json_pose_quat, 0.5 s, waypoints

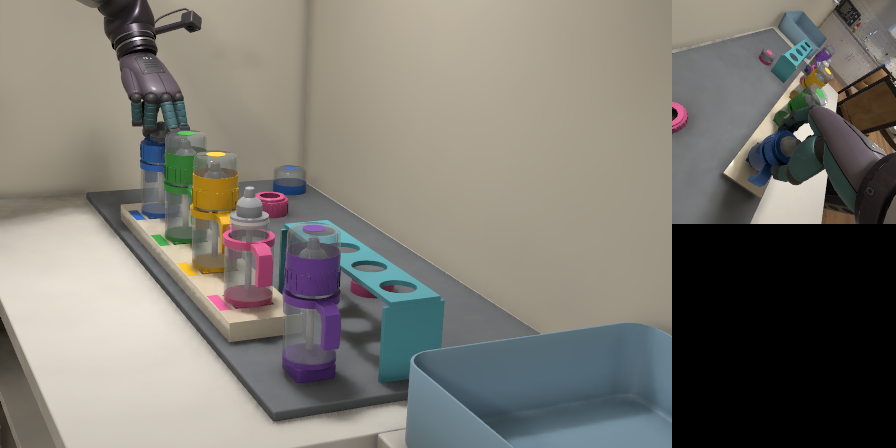R 549 208 938, 1 0 -100, 13 -99 0, 51, tips 10 13 124, 25 78 125, 7 80 126, -10 43 56, -22 41 51. Base. Camera 103 -1340 1315, 41 87 -29, 91 -41 4
{"arm": {"position": [0.549, 0.208, 0.938], "rotation": [0.002, 0.998, 0.064, 0.006], "gripper": 0.051, "thumb": [0.010, 0.013, 0.124], "index": [0.025, 0.078, 0.125], "middle": [0.007, 0.080, 0.126], "ring": [-0.010, 0.043, 0.056], "little": [-0.022, 0.041, 0.051]}, "base": [0.000, 0.000, 0.000]}

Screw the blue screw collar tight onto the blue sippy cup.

{"arm": {"position": [0.545, 0.209, 0.938], "rotation": [0.004, 1.000, 0.012, 0.001], "gripper": 0.037, "thumb": [0.023, 0.030, 0.122], "index": [0.023, 0.070, 0.124], "middle": [0.005, 0.065, 0.122], "little": [-0.021, 0.041, 0.051]}}
